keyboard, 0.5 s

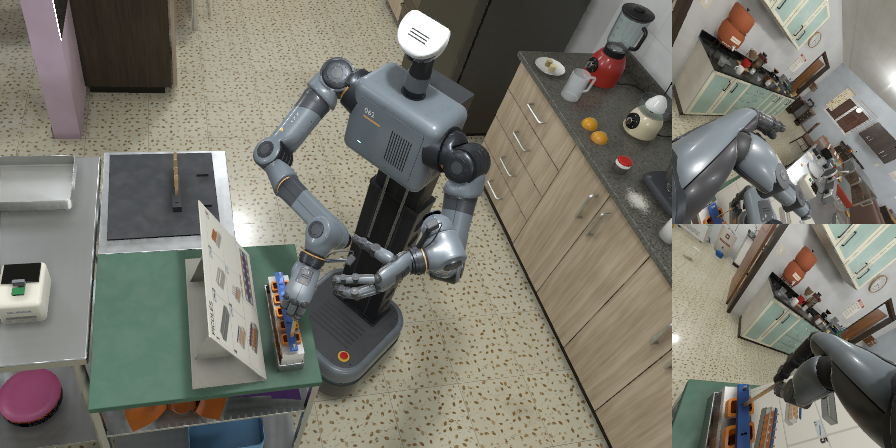R 111 1254 783, -14 98 -15, -31 -19 -93, 0, tips 17 38 123, 24 51 125, 6 45 65, -13 42 58. L 195 987 762, -92 16 35, 33 -14 93, 96, tips 17 13 122, 29 -106 123, 6 -107 125, -18 -107 121. Base. Camera 2351, 13 75 65, 99 -17 0

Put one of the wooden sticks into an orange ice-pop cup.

R> d1 f62
